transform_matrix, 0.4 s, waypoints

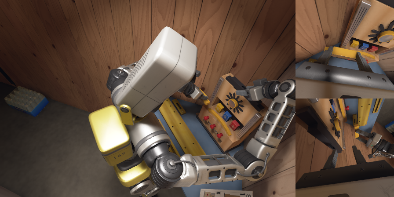R 533 -84 439, 10 66 -75, -99 9 -6, 48. L 468 77 284, 75 -6 -65, -3 -100 6, 71. Base. Camera -68 -329 1018, 27 55 -79, 89 -45 -1
right matrix: -0.025 -0.994 0.103 0.533 -0.750 0.087 0.656 -0.084 -0.661 -0.061 -0.748 0.439; gripper: 0.048
left matrix: 0.657 -0.026 0.754 0.468 0.031 -0.998 -0.061 0.077 0.754 0.064 -0.654 0.284; gripper: 0.071
base: 0.000 0.000 0.000

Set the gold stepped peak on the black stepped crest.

right matrix: -0.021 -0.993 0.118 0.444 -0.748 0.094 0.657 -0.109 -0.663 -0.074 -0.745 0.435
left matrix: 0.655 -0.025 0.755 0.504 0.026 -0.998 -0.056 0.011 0.755 0.056 -0.653 0.407; gripper: 0.061
